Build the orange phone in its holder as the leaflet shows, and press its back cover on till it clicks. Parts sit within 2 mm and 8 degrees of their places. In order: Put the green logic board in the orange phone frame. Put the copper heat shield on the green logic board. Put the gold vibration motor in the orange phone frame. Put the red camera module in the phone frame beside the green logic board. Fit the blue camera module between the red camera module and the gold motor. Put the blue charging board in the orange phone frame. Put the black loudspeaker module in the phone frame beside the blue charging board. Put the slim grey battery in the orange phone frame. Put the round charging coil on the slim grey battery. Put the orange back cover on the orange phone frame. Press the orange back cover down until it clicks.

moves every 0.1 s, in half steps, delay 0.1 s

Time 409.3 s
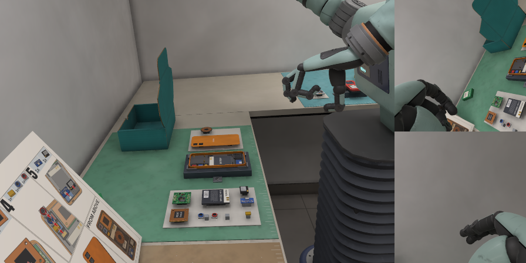C525 R519508471457552426410483540080t513490603i518589604m503590605e574501566 L541553378480598501590519461029t513489591i513431591m505463563e592574331

L440504531513436494500e469416484
L437510531512434493500e460394492
L436514529511434494500e450390502
L436516529510434497500e433406522
L436520529509434495500e412432544
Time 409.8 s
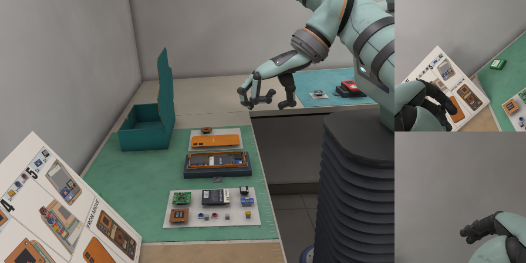C525 R519508471457552426410483540080t513490603i518589604m503590605e574501566 L524556386487599500597512522029t513489591i513431591m505463563e582548328

L435526531509434495500
L436532532506434495500e413452561
L437536534506436495500e419444572
L437542534503438495500e427440578
L440552534503440495500e436418592
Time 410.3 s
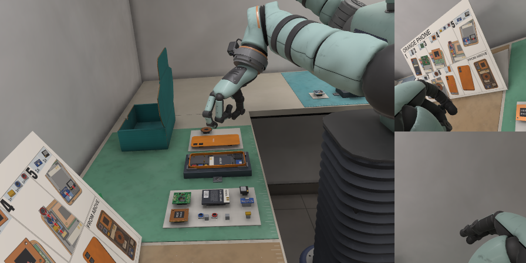C525 R519508471457552426410483540080t513490603i518589604m503590605e574501566 L505566394494600501566504575029t513489591i513431591m505463563e560531343

Re496504498 L443558532503444495500e447398609
Re496504498 L441566526502448496500e450420625
L439574524500450497500e447470630
L445584522500458500500e449518615
L453592521500466500500e454560592
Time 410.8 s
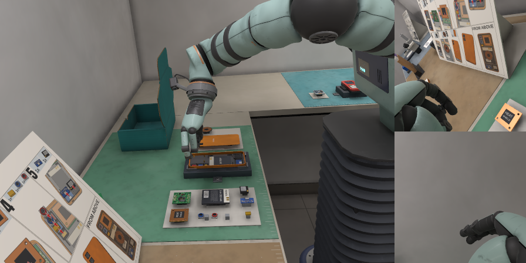C525 R519507472457552426410483540080t513490603i518589604m503590605e574501566 L489586402500600500520500598029t513489591i513431591m505463563e545513374

L464590517500478500500e465576565
L476582512501488502500e476572546
L488564510501494502500
L495546507
L498526504
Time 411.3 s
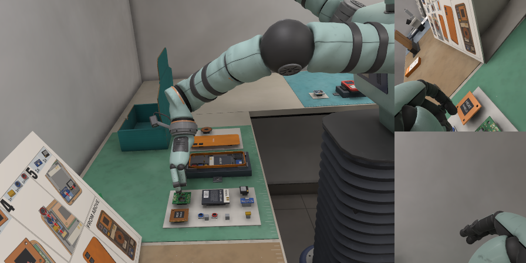C525 R519508472457552426410483540080t513490603i518589604m503590605e574501566 L481608406500600500505500600029t513489591i513431591m505463563e536529390

hold
hold
hold
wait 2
L504494499
hold
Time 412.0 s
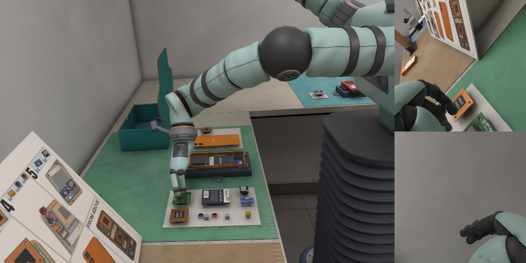C525 R519507472457552426410483540080t513490603i518589604m503590605e574501566 L480610406500600500505500600029t513489591i513431591m505463563e536532392

hold
hold
L504504499
L504510499
L503516500
L502518499
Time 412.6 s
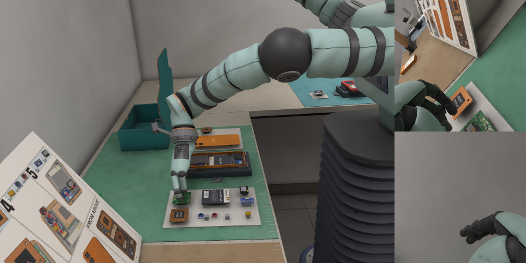C525 R519507472457552426410483540080t513490603i518589604m503590605e574501566 L481612406500600500505500600029t513489591i513431591m505463563e536532391

L502518499
L504516499
L504510499
L502506499
hold
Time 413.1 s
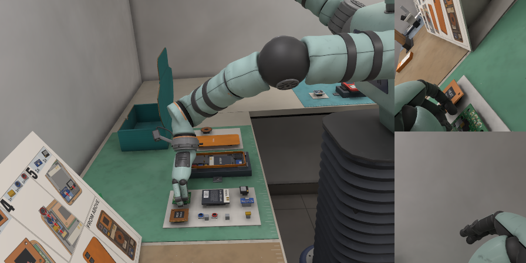C525 R519507472457552426410483540080t513490603i518589604m503590605e574501566 L481617406500600500505500600029t513489591i513431591m505463563e536536392

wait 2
Lt500495500i500505500
hold
Li500505500
L503498500t501500500i500501500
Lt500499499i500502499m500500499
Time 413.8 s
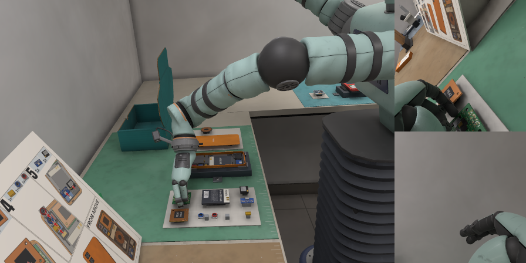C525 R519507472457552426410483540080t513490603i518589604m503590605e574501566 L481617406500600500505500600024t513486591i513435592m505463563e536536393

Lt500498500i501504499m500500497
L502492499t500498500
L503480500t500497499i500504499m500500497
L505472506501506502500t500496499i500504499m500500497
L507470515501516502500
L510474525501530502500m500500497
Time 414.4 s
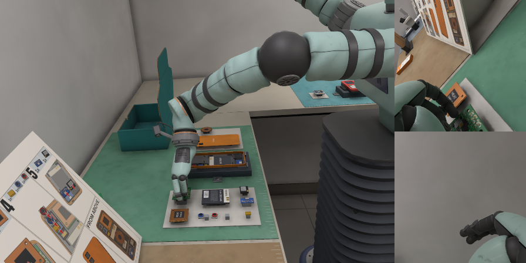C525 R519508472457552426410483540080t513490603i518589604m503590605e574501566 L481613407499600500509500600023t513486590i513436591m505463558e536534392

L513482538503546503500
L514488545503556503500
L515492553501562504500m500500498
L516492557502564506500
L517494556502566506500
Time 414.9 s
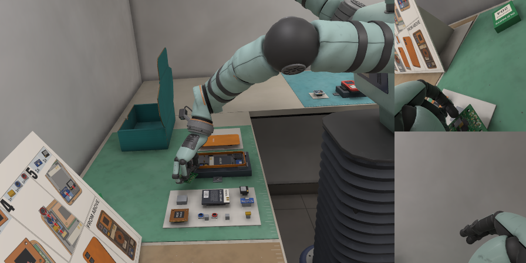C525 R519507472457552426410483540080t513490603i518589604m503590605e574501566 L484610419497600502555500584023t513485590i513436591m505463555e537528387

L517496556501566507500
L517498556498564507500
L515498553499560506500
L515498547499556506500
L513500541499550506500e501510492
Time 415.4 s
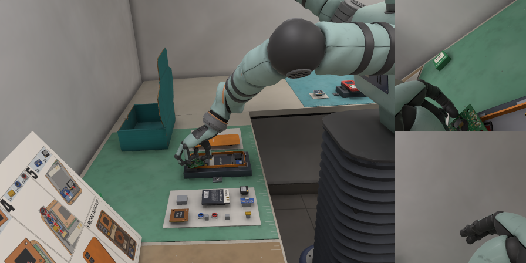C525 R519507472457552426410483540080t513490603i518589604m503590605e574501566 L488610435493600505593505537023t513485590i513436591m505463554e538528383

L512500537499544506500e501506494
L510500531501536504500e501508494
L509502524501530504500e501510494
L507502518500522503500
L505502512500514503500
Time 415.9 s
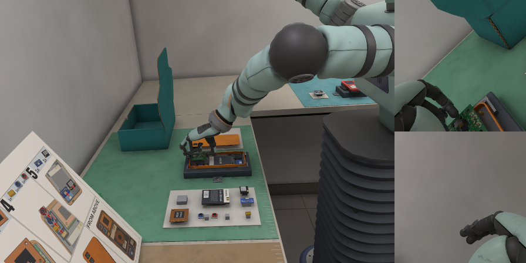C525 R519507472457552426410483540080t513490603i518589604m503590605e574501566 L491611444490599507600510501023t513485590i513436591m505463554e538529381

L502500506501510502500
hold
L502498499
hold
hold
L503502500498500501500
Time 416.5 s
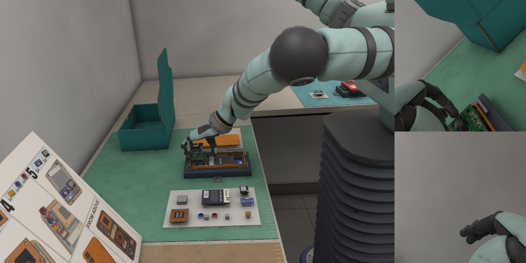C525 R519507472457552426410483540080t513490603i518589604m503590605e574501566 L491612445490599508599510495023t513485590i513436591m505463554e538531380

L502506499
L502506499
L502502499
L502500499
hold
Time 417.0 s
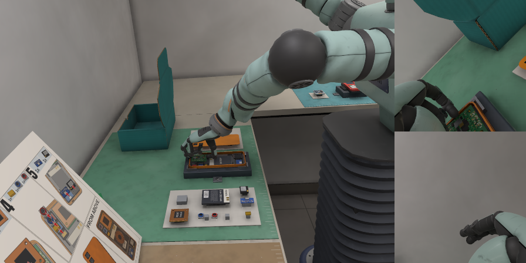C525 R519508472457552426410483540080t513490603i518589604m503590605e574501566 L491613445490599507599511495023t513485590i513436591m505463554e538532381

hold
Lt500497499i500503499
Lt500499500i500501500
Lt500501500i500499500
hold
Lt499502500i500498500
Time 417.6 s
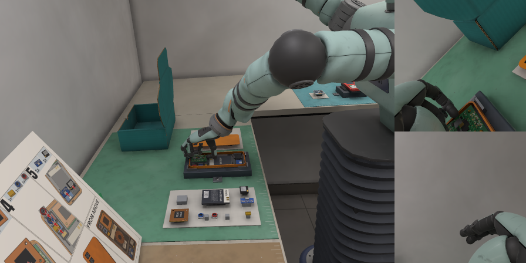C525 R519507472457552426410483540080t513490603i518589604m503590605e574501566 L491613445490599507599511495024t513486590i513436591m505463554e538532381

Lt498503500i499497500
Lt499504500i499495500
Li499495500
Lt501502500
Li500497500
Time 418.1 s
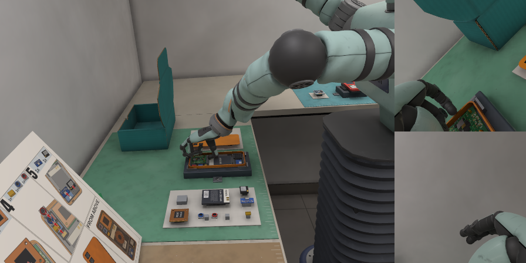C525 R519507472457552426410483540080t513490603i518589604m503590605e574501566 L491613445490599507599511495030t512490591i513431591m505463554e538532381

L503496500i500499500m500500503
L503488500i500501500m500500505
L503480500m500500505
L502476499m500500504
L502474499m500500503
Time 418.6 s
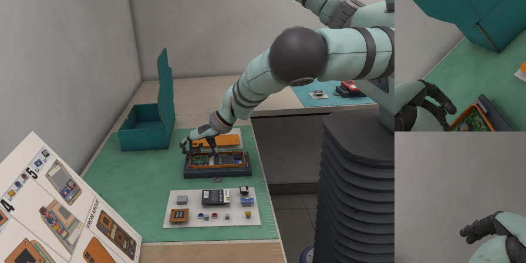C525 R519507472457552426410483540080t513490603i518589604m503590605e574501566 L491611445490599507599511495031t513490591i513430591m505463559e538531380

L502482499
hold
Lm500500501
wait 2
L503498500500502500500e500536482
Le505574462
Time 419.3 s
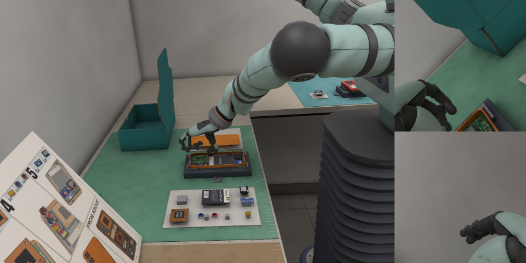C525 R519508472457552426410483540080t513490603i518589604m503590605e574501566 L491608445490599507599511495031t513490591i513430591m505463562e539529380

L502496499e509592461
Le514596470
Le518600478
Le521602488
Le527604498
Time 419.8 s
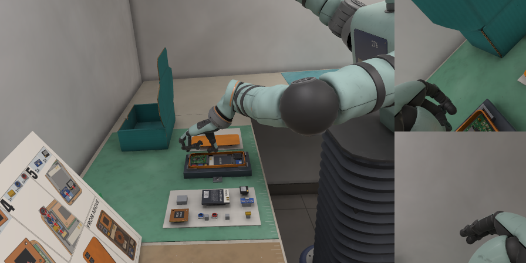C525 R519507472457552426410483540080t513490603i518589604m503590605e574501566 L491608446490599507599510494031t513490591i513430591m505463562e541552371

Le532604510
Le536604522
Le540602532
Le543596545
Le540580548
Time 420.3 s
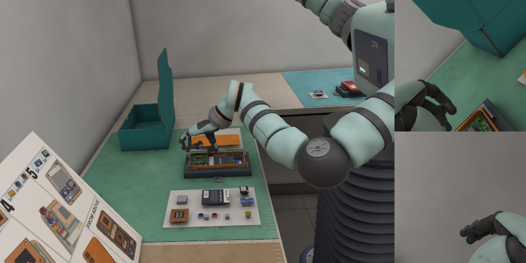C525 R519507472457552426410483540080t513490603i518589604m503590605e574501566 L491608445490599507599510494031t513490591i513430591m505463562e550580374

L502498499
hold
hold
L500494487
L497490471499500498500
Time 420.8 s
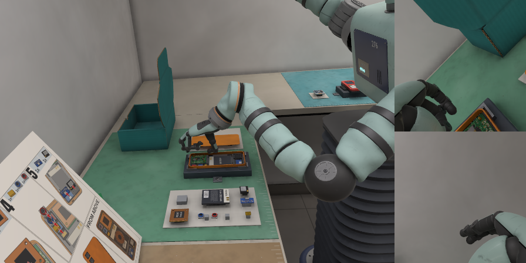C525 R519507472457552426410483540080t513490603i518589604m503590605e574501566 L491608445490599507599510494031t513490591i513430591m505463562e556590380

L494488448497498497500
L487490425497498497500
L483494408496500495500
L481496396496500495500
L480498392496498495500
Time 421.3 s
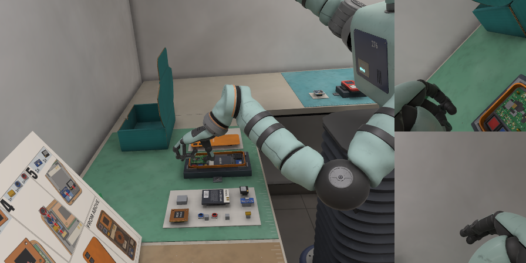C525 R519507472457552426410483540080t513490603i518589604m503590605e574501566 L488607429493600504600507494031t513490591i513430591m505463562e558587369

L480502392495498494500
L482504400495500494500
L484506409496500495500
L487508425497498497500
L490510441497498497500
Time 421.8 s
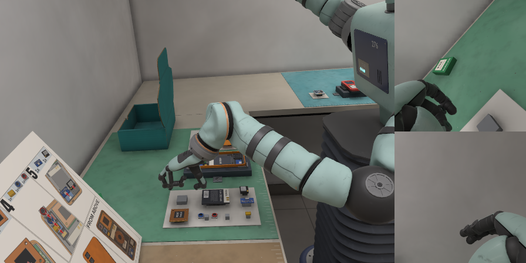C525 R519507471457552426410483540080t513490603i518589604m503590605e574501566 L482608400498600501600502495031t513490591i513430591m505463562e564582354

L494512461
L498512478
L501506492
hold
hold
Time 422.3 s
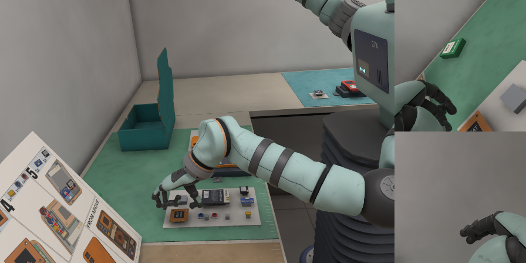C525 R519507471457552426410483540080t513490603i518589604m503590605e574501566 L480612390500600500600500495031t513490591i513430591m505463562e566581351

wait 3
L501496502
hold
hold
L501504502
L503510500500500497500
L503514500
L501516502500500500500
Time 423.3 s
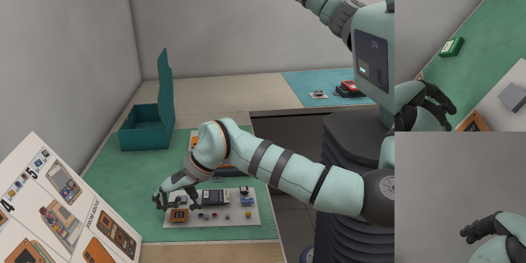C525 R519507471457552426410483540080t513490603i518589604m503590605e574501566 L480614390500600500600500496031t513490591i513430591m505463562e566581351

L501512502
L502508499
hold
hold
hold
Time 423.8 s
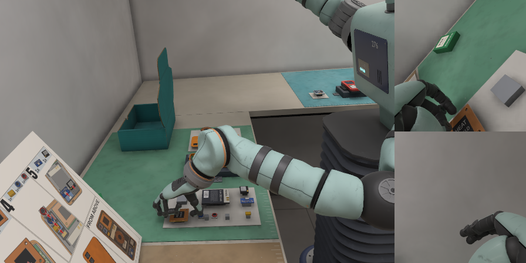C525 R519507471457552426410483540080t513490603i518589604m503590605e574501566 L480617390501600500600499496031t513490591i513430591m505463562e567583352

Lt501495500i501505500
hold
Li501505500
Lt500496500i500505500
Li500505500
Lt500502500i500501500
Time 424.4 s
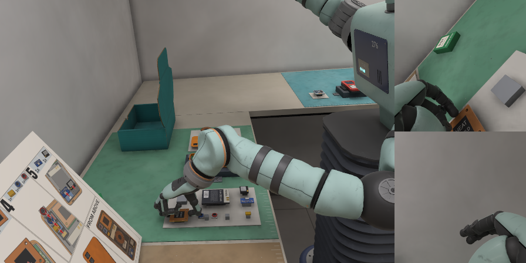C525 R519507471457552426410483540080t513490603i518589604m503590605e574501566 L480617390501600500600499496023t513486591i514436591m505463562e567583352

Lt500500499i500502499m500500499
Lt500498499i500503499m500500497
L503490500t500496499i501504499
L503480500m500500497
L505472512t500496499m500500497
L510468534501500502500i500504499
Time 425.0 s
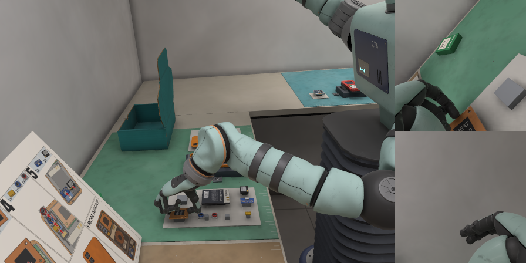C525 R519507471457552426410483540080t513490603i518589604m503590605e574501566 L480615390501600500600499496022t513485590i514438591m505463559e566582352

L513474559503500503500m500500497
L516482583503500503500
L522486601504500505500
L525492612504500505500
L524494610504502505500
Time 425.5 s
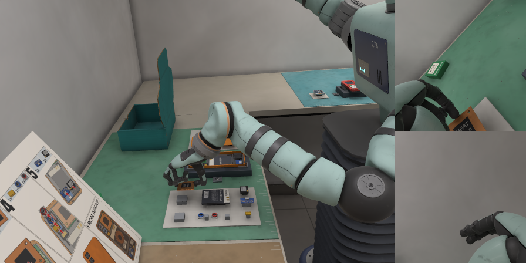C525 R519508471457552426410483540080t513490603i518589604m503590605e574501566 L484610411497600502600503496022t513485591i514437591m505463555e562584358

L523496603505502503500
L521496591505500503500
L518498578504500505500m500499499
L515500565
L512502552503500503500
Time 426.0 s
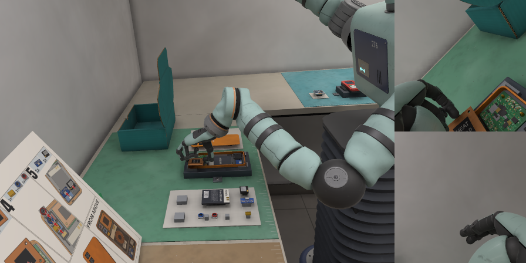C525 R519507472457552426410483540080t513490603i518589604m503590605e574501566 L489610437494600506600507495022t513485591i514437591m505463555e558590374

L509502539
L509502526
L506502513
L504500505
hold
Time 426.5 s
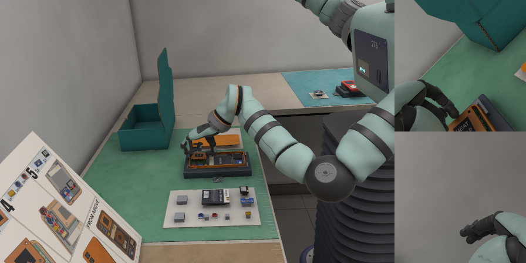C525 R519507472457552426410483540080t513490603i518589604m503590605e574501566 L491611446493600507600508496022t513485591i514437591m505462554e557591381

hold
hold
hold
L500498497
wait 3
L502498499507500499500
L502498499512502498500
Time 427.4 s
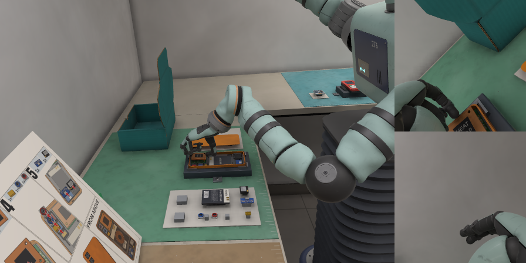C525 R519507472457552426410483540080t513490603i518589604m503590605e574501566 L491612445493599507600508495022t513485591i514437591m505462554e557591381

L500502497512502498500
L500504497507500499500
L502502499504500499500
L503500500
L502500499
